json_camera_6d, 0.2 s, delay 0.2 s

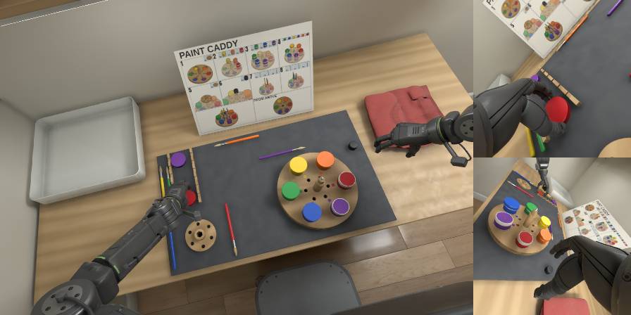R 429 -17 776, 9 40 91, -95 -24 20, 66, tips 12 0 105, 20 79 105, 5 79 105, -8 34 55, -18 33 50. L -160 131 913, 9 39 91, 5 92 -40, 46, tips 12 -11 104, 20 -71 105, 5 -70 105, -9 -34 53, -18 -33 48. Base. Camera 894, -9 -39 -91
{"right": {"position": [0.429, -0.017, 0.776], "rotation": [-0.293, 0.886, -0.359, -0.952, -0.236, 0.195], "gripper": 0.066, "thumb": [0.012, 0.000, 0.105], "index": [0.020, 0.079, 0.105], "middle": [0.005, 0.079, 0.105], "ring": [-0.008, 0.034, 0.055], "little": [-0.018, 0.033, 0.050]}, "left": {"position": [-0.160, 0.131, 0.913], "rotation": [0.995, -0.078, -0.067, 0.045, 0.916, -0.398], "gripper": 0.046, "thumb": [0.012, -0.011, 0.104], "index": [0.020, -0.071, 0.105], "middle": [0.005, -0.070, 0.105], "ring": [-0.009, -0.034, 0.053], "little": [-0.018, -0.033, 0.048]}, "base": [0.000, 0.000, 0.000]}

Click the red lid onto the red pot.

{"right": {"position": [0.429, -0.017, 0.776], "rotation": [-0.293, 0.886, -0.359, -0.952, -0.236, 0.195], "gripper": 0.066, "thumb": [0.012, 0.000, 0.105], "index": [0.020, 0.079, 0.105], "middle": [0.005, 0.078, 0.105], "ring": [-0.008, 0.034, 0.055], "little": [-0.018, 0.033, 0.050]}, "left": {"position": [-0.160, 0.128, 0.907], "rotation": [0.995, -0.078, -0.067, 0.045, 0.916, -0.398], "gripper": 0.031, "thumb": [0.018, -0.057, 0.085], "index": [0.018, -0.044, 0.100], "middle": [0.005, -0.046, 0.098], "ring": [-0.009, -0.034, 0.051], "little": [-0.018, -0.033, 0.046]}, "base": [0.000, 0.000, 0.000]}
